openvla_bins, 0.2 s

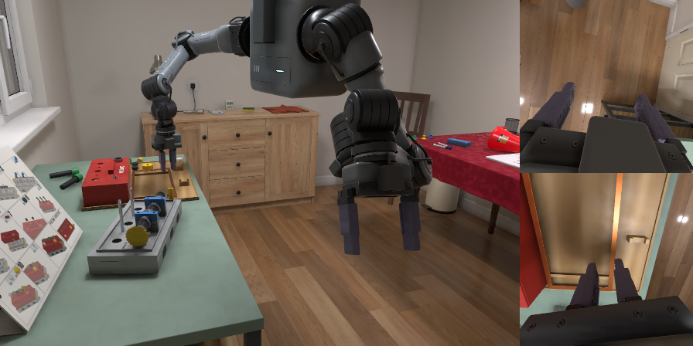R -330 -20 1418, 0 95 30, 86 -15 48, 26. L 185 108 595, 4 99 -15, -95 0 -30, 94. Base. Camera 511, 1 -95 -31

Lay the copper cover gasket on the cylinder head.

125 126 160 128 153 136 71 128 128 128 128 128 128 255 128 128 128
